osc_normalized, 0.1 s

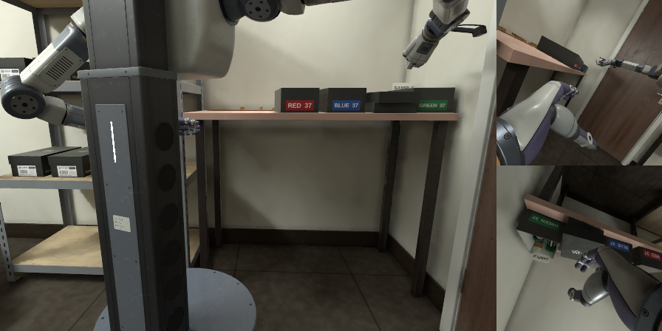R 601 -609 1034, 97 9 22, 19 32 -93, 43, tips 15 18 124, 24 76 125, 6 76 125, -10 40 67, -21 39 60. L 237 122 764, -30 -93 -23, -87 36 -34, 96, tips 15 12 123, 21 -106 124, 4 -106 125, -13 -107 122, -28 -104 102. Base. Camera -587 -462 854, 90 37 -21, 38 -92 0

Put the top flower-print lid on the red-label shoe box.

[0.015, 0.035, -0.102, -0.096, 0.084, 0.081, 0.09, 0.000, 0.000, 0.000, 0.000, 0.000, 0.000, 0.000, 0.000, 0.000, 0.000, 0.000, 0.000, 0.000, 0.000, 0.000, 0.000, 0.000, 0.000, 0.000, 0.000, 0.000, -1.00, 0.000, 0.000, 0.000, 0.000, 0.000, 0.000, 0.000, 0.000, 0.000, 0.000, 0.000, 0.000, 0.000, 0.000, 0.000, 0.000, 0.000, 0.000]
